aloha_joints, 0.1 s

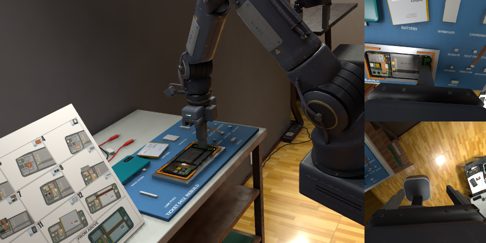R joints -15 16 1 92 -20 78 21, 438 -182 266, 0 0 -100, 0 -100 0, 110. L joints 7 31 -4 110 -30 39 37, 426 279 41, 1 1 -100, 39 -92 0, 0. Torso joints 512. Base. Camera -434 877 557, 78 -49 -39, -57 -82 -10
[0.122, 0.542, -0.065, 1.925, -0.523, 0.673, 0.638, 0.00, -0.257, 0.285, 0.011, 1.612, -0.349, 1.355, 0.362, 1.00, 0.512, 0.000, 0.000, 0.000]

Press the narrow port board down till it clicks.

[0.127, 0.580, -0.075, 1.923, -0.533, 0.636, 0.647, 0.00, -0.257, 0.290, 0.011, 1.605, -0.349, 1.359, 0.361, 1.00, 0.511, 0.000, 0.000, 0.000]
